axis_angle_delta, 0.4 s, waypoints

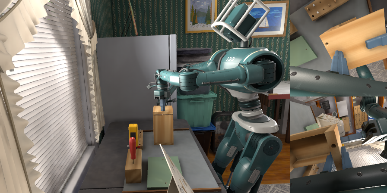R 445 -167 960, 9 100 1, 0 -1 100, 15. L 453 -86 981, 0 0 -100, -65 -76 0, 0. Base. Camera 555 1122 1351, 0 -97 -23, -100 1 -4

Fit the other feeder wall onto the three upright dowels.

right position: 0.0 0.0 -0.3; rotation: -0.87 0.49 -0.08 0.5; gripper: 0.0
left position: 0.0 0.0 -2.1; rotation: -0.33 -0.94 -0.08 0.1; gripper: 0.0
base: 0.0 0.0 0.0
